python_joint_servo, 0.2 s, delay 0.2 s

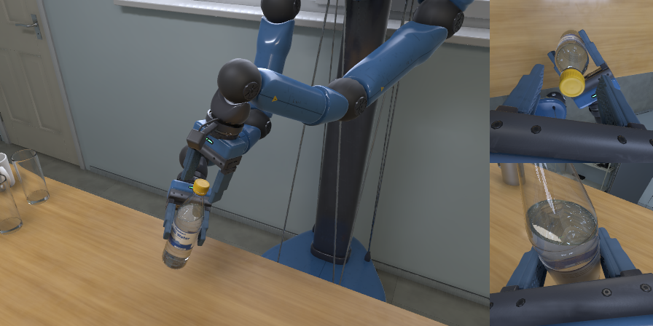R joints 2 19 86 46 -42 114, 739 -138 134, 86 44 -26, 51 -79 34, 62. L joints -24 63 54 11 -100 -165, 707 -107 253, 18 -29 -94, -23 -94 24, 68. Torso joints 696. Camera 1235 262 702, -75 -39 -53, -46 89 0
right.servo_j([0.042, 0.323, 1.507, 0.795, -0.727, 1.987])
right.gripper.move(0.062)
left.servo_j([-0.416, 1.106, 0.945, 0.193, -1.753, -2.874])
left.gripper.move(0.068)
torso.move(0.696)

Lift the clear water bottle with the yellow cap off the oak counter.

right.servo_j([0.042, 0.322, 1.511, 0.794, -0.728, 1.989])
right.gripper.move(0.057)
left.servo_j([-0.416, 1.101, 0.957, 0.193, -1.759, -2.873])
